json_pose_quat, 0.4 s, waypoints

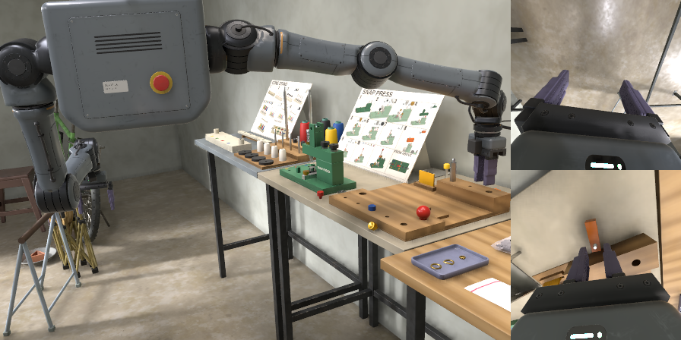R -26 -892 860, 0 0 -100, -100 0 0, 29. L 469 220 759, 0 0 -100, 0 100 0, 94. Base. Camera -1126 -71 1268, 95 -16 -26, -19 -98 -7
{"right": {"position": [-0.026, -0.892, 0.860], "rotation": [0.001, -0.706, 0.708, 0.000], "gripper": 0.029}, "left": {"position": [0.469, 0.220, 0.759], "rotation": [0.000, 0.000, 1.000, 0.000], "gripper": 0.094}, "base": [0.000, 0.000, 0.000]}

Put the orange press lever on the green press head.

{"right": {"position": [-0.026, -0.892, 0.815], "rotation": [0.001, -0.709, 0.705, 0.000]}}
